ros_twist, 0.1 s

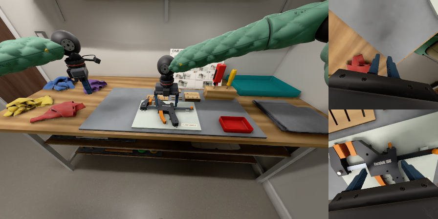R 645 23 71, 0 0 -100, 0 -100 0, 97. L 624 420 156, 0 0 -100, -87 -50 0, 21. Base. Head 3 38. Camera 147 9 435, 78 4 -63, 5 -100 0

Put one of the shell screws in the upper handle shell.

right_twist: {linear: {x: 0.147, y: -0.113, z: 0.024}, angular: {x: 0.00, y: 0.00, z: 0.00}}
right_gripper: {position: 0.057}
left_twist: {linear: {x: 0.000, y: 0.000, z: 0.000}, angular: {x: 0.00, y: 0.00, z: 0.00}}
left_gripper: {position: 0.021}
cmd_vel: {linear: {x: 0.000, y: 0.000}, angular: {z: 0.00}}
head: {pan: 0.00, tilt: 0.00}
